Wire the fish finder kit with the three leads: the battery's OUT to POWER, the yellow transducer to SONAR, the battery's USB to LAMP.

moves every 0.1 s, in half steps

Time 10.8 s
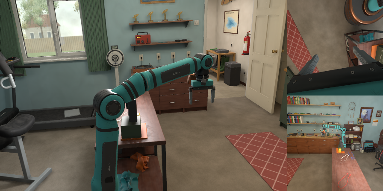C518 R578613550500600500400500492110

B500438500
B500433500
B500429500
B500427500
B500426500
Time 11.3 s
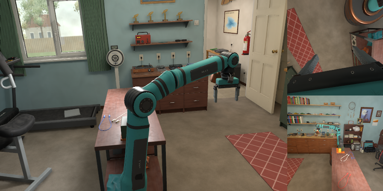C518 R614613553500600500400500492110

B500427500
B499429500
B499432500
B500437500
B500442500
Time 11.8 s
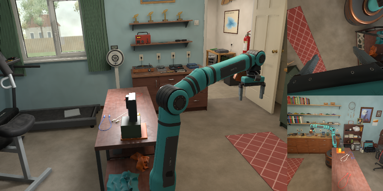C518 R649613556500600500400500492110

B500449500
B500456500
B500464499
B500473500
B500483500
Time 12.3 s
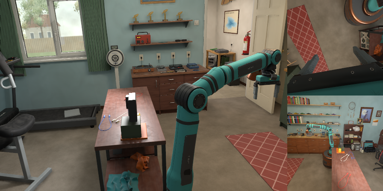C518 R668613557500600500400500492110

B500493500
hold
hold
B500498502
B500493509
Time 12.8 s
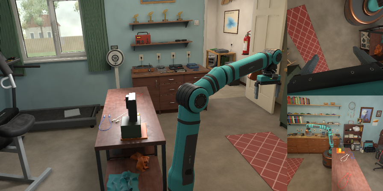C518 R669613558500600500400500492110

B500485521
B501477533
B501469544
B502462554
B502455563
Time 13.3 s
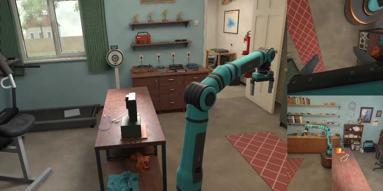C518 R670613579500600500403500477110

B503450570
B504446576
B504444580
B504442582
B504442582
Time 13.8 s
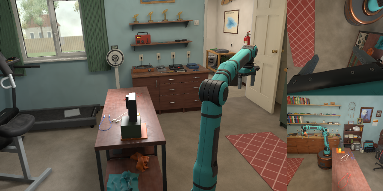C518 R663613618500600500413500451110

B504443581
B504446577
B504450572
B503454565
B502460557
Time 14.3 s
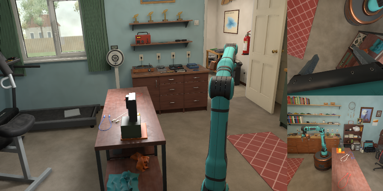C518 R647613651500600500428500430110

B501467547
B501475536
B501483524
B500491512
B500495507
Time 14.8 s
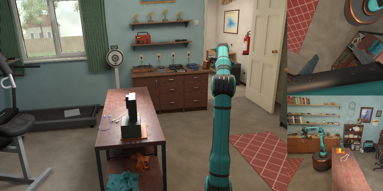C518 R639613662500600500435500424110

B500492512
B500483524
B501474536
B501466546
B502460556
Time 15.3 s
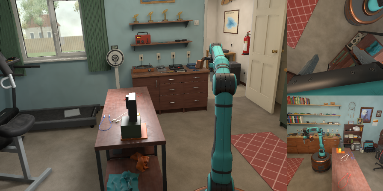C518 R628613675500600500445500417110

B502454565
B503449572
B504445577
B505443580
B505442582
